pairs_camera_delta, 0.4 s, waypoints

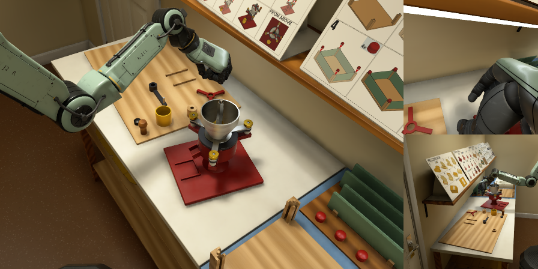R 40 -188 1145, 2 47 88, 98 17 -12, 22, tips 19 27 148, 20 85 150, 8 52 90, -13 49 79. Base. Camera 885, 3 -70 -71

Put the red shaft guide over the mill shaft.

position x=-2 y=+8 z=+153 rotation rx=+6.6 ry=-5.8 rz=-7.2 grip=+3 thumb thumb_x=+0 thumb_y=-2 thumb_z=+0 index index_x=-1 index_y=+2 index_z=+0 middle middle_x=+0 middle_y=+0 middle_z=+0 ring ring_x=+0 ring_y=+0 ring_z=+1 | base forward=+0 left=+0 turn_left=+0.0
